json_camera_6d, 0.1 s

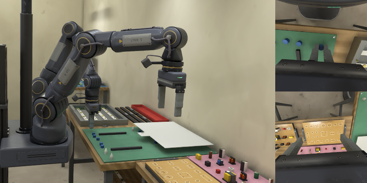R 101 54 1027, -6 99 16, -35 -17 92, 110. L -236 173 1627, -6 99 16, -34 -17 93, 14. Base. Camera 465, 6 -99 -15
{"right": {"position": [0.101, 0.054, 1.027], "rotation": [-0.936, 0.001, -0.353, -0.348, -0.165, 0.923], "gripper": 0.110}, "left": {"position": [-0.236, 0.173, 1.627], "rotation": [-0.939, 0.001, -0.343, -0.338, -0.168, 0.926], "gripper": 0.014}, "base": [0.000, 0.000, 0.000]}

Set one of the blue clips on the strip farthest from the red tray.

{"right": {"position": [0.101, 0.054, 1.027], "rotation": [-0.936, 0.002, -0.353, -0.348, -0.164, 0.923], "gripper": 0.110}, "left": {"position": [-0.236, 0.142, 1.630], "rotation": [-0.939, 0.002, -0.343, -0.339, -0.167, 0.926], "gripper": 0.000}, "base": [0.000, 0.000, 0.000]}
